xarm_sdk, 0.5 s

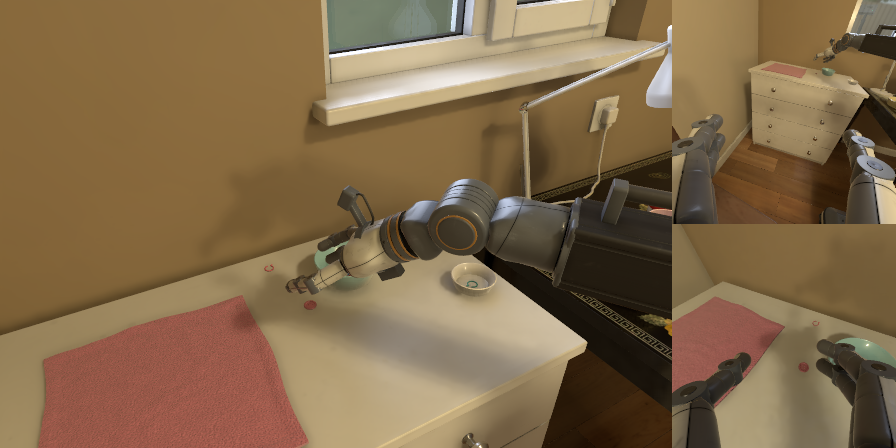R 532 -841 117, 46 -69 -56, -83 -55 0, 72, tips 0 -45 145, 12 44 147, -12 44 147. L 593 27 134, 20 -94 -27, -97 -23 9, 126, tips 0 75 145, 12 -74 147, -12 -74 147. Camera 727 -340 515, -36 -77 -52, -89 44 -4
right.set_servo_cartesian([532.1, -841.3, 117.3, -179.5, -56.2, -57.0])
right.set_gripper_position(484)
right.move_thumb(0.0, -45.3, 145.4)
right.move_index(11.5, 43.6, 146.7)
right.move_middle(-11.5, 43.6, 146.7)
left.set_servo_cartesian([592.5, 27.2, 134.2, 162.0, -73.4, -59.2])
left.set_gripper_position(850)
left.move_thumb(0.0, 75.2, 145.4)
left.move_index(11.5, -74.1, 146.5)
left.move_middle(-11.5, -74.1, 146.5)

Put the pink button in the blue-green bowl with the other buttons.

right.set_servo_cartesian([531.8, -841.4, 72.5, -179.5, -56.2, -57.0])
right.set_gripper_position(487)
right.move_thumb(0.0, -45.2, 144.9)
right.move_index(11.5, 43.5, 146.7)
right.move_middle(-11.5, 43.5, 146.7)
left.set_servo_cartesian([592.6, 27.5, 89.2, 162.1, -73.3, -59.3])
